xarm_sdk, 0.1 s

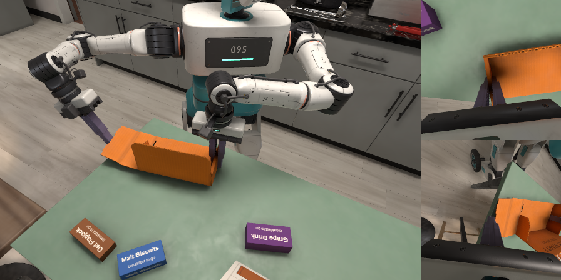R 276 -418 42, 14 40 -91, 31 85 42, 0. L 395 -86 41, 0 1 -100, -34 -94 0, 9. Base. Camera 856 -164 608, -70 9 -71, 10 99 2
right.set_servo_cartesian([276.4, -418.1, 41.9, 155.0, -0.1, 159.8])
right.set_gripper_position(0)
left.set_servo_cartesian([394.8, -86.4, 40.5, -179.7, 0.1, -19.9])
left.set_gripper_position(58)
base.move(0.0, 0.0, 0.0)

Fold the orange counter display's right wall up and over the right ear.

right.set_servo_cartesian([279.5, -408.2, 65.5, 150.5, -0.3, 159.8])
right.set_gripper_position(1)
left.set_servo_cartesian([394.6, -87.0, 40.4, -179.7, 0.1, -20.0])
left.set_gripper_position(0)
base.move(-0.1, 0.0, 0.0)
